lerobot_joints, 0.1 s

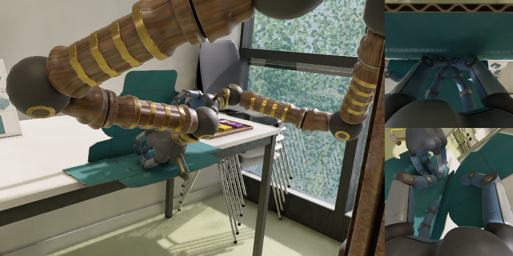R joints 67 39 -81 97 109 -70 10, 648 -102 856, 8 97 -25, 99 -5 14, 84, tips 0 -52 178, 52 0 178, 0 51 178, -52 0 179. L joints 35 67 -123 124 -5 -92 60, 632 39 767, 85 -1 -53, -37 70 -60, 11, tips 0 15 179, 14 -1 178, -1 -15 179, -15 0 179. Torso joints 247. Base. Camera -200 715 1128, 66 -71 -24, -72 -69 6
{"right_j1.pos": 67.4, "right_j2.pos": 38.7, "right_j3.pos": -80.9, "right_j4.pos": 96.8, "right_j5.pos": 109.1, "right_j6.pos": -69.6, "right_j7.pos": 9.6, "right_grip.pos": 43, "right_thumb_x.pos": 0.0, "right_thumb_y.pos": -52.4, "right_thumb_z.pos": 178.5, "right_index_x.pos": 51.7, "right_index_y.pos": -0.1, "right_index_z.pos": 178.4, "right_middle_x.pos": -0.3, "right_middle_y.pos": 50.8, "right_middle_z.pos": 178.4, "right_ring_x.pos": -51.8, "right_ring_y.pos": 0.0, "right_ring_z.pos": 178.7, "left_j1.pos": 34.7, "left_j2.pos": 66.7, "left_j3.pos": -123.4, "left_j4.pos": 123.7, "left_j5.pos": -5.1, "left_j6.pos": -91.7, "left_j7.pos": 60.4, "left_grip.pos": 5, "left_thumb_x.pos": 0.0, "left_thumb_y.pos": 15.1, "left_thumb_z.pos": 179.0, "left_index_x.pos": 14.0, "left_index_y.pos": -0.5, "left_index_z.pos": 178.1, "left_middle_x.pos": -0.5, "left_middle_y.pos": -15.1, "left_middle_z.pos": 179.2, "left_ring_x.pos": -14.6, "left_ring_y.pos": 0.0, "left_ring_z.pos": 178.8, "t1.pos": 247.1, "forward.pos": 0.0, "left.pos": 0.0, "turn_left.pos": 0.0}

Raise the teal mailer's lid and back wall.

{"right_j1.pos": 64.2, "right_j2.pos": 41.3, "right_j3.pos": -80.0, "right_j4.pos": 94.0, "right_j5.pos": 112.1, "right_j6.pos": -67.8, "right_j7.pos": 18.0, "right_grip.pos": 48, "right_thumb_x.pos": 0.0, "right_thumb_y.pos": -56.4, "right_thumb_z.pos": 178.5, "right_index_x.pos": 56.7, "right_index_y.pos": -0.1, "right_index_z.pos": 178.4, "right_middle_x.pos": -1.3, "right_middle_y.pos": 57.8, "right_middle_z.pos": 178.4, "right_ring_x.pos": -56.8, "right_ring_y.pos": 0.0, "right_ring_z.pos": 178.7, "left_j1.pos": 34.3, "left_j2.pos": 66.3, "left_j3.pos": -123.8, "left_j4.pos": 122.9, "left_j5.pos": -5.5, "left_j6.pos": -91.9, "left_j7.pos": 60.6, "left_grip.pos": 10, "left_thumb_x.pos": 0.0, "left_thumb_y.pos": 23.3, "left_thumb_z.pos": 182.9, "left_index_x.pos": 29.0, "left_index_y.pos": 3.5, "left_index_z.pos": 185.1, "left_middle_x.pos": -0.4, "left_middle_y.pos": -14.7, "left_middle_z.pos": 179.0, "left_ring_x.pos": -14.6, "left_ring_y.pos": 0.1, "left_ring_z.pos": 178.8, "t1.pos": 246.0, "forward.pos": 0.1, "left.pos": 0.0, "turn_left.pos": 0.0}
